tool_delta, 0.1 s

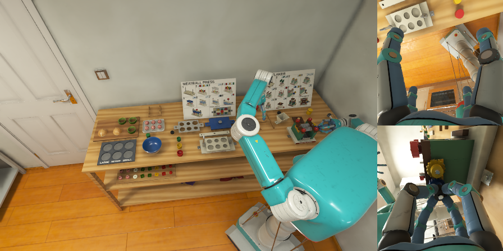R 880 1120 910, -97 21 -10, 22 68 -70, 13, tips 0 -13 121, 13 0 122, 0 13 121, -13 0 122. L 323 794 775, 0 100 0, 82 0 58, 126, tips 0 73 123, 73 0 123, 0 -73 123, -73 0 123. Base. Camera 1211, -3 76 65, 100 4 0

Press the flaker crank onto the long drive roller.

R500500502500500500488t500527479i463500465m500463466r538500464 L500500500
